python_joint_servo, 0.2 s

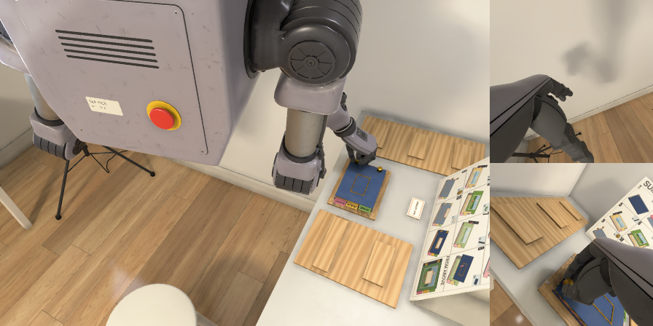R joints 7 -4 69 -42 -76 96, 437 -340 784, 0 1 -100, 8 -100 -1, 8, tips 14 33 124, 21 56 125, 5 55 125, -12 43 56, -28 40 51. L joints 0 21 100 19 -62 4, 487 386 893, 0 0 -100, -100 0 0, 96, tips 15 12 123, 26 -105 124, 5 -106 125, -16 -106 122, -40 -102 103. Torso joints 644. Base. Camera -405 -270 1619, 65 23 -73, 28 -96 -5
right.servo_j([0.121, -0.069, 1.197, -0.729, -1.334, 1.682])
right.gripper.move(0.008)
right.move_thumb(0.014, 0.033, 0.124)
right.move_index(0.021, 0.056, 0.125)
right.move_middle(0.005, 0.055, 0.125)
right.move_ring(-0.012, 0.043, 0.056)
right.move_little(-0.028, 0.040, 0.051)
left.servo_j([-0.004, 0.367, 1.741, 0.329, -1.079, 0.070])
left.gripper.move(0.096)
left.move_thumb(0.015, 0.012, 0.123)
left.move_index(0.026, -0.105, 0.124)
left.move_middle(0.005, -0.106, 0.125)
left.move_ring(-0.016, -0.106, 0.122)
left.move_little(-0.040, -0.102, 0.103)
torso.move(0.644)
base.move(0.000, 0.000, 0.000)

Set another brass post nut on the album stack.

right.servo_j([0.288, -0.065, 0.986, -0.638, -1.587, 2.098])
right.gripper.move(0.000)
right.move_thumb(0.016, 0.049, 0.119)
right.move_index(0.020, 0.049, 0.123)
right.move_middle(0.005, 0.047, 0.121)
right.move_little(-0.027, 0.040, 0.052)
left.servo_j([-0.003, 0.368, 1.741, 0.331, -1.080, 0.070])
